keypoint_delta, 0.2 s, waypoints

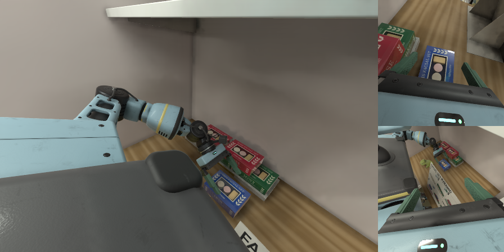R 256 69 -208, -21 58 79, 96 -1 26, 110. L 139 470 305, 53 57 -62, -76 -1 -65, 110. Base. Head 59 37. Camera 559, 0 60 80, 100 0 0

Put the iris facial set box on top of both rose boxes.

R500500500 L502503495
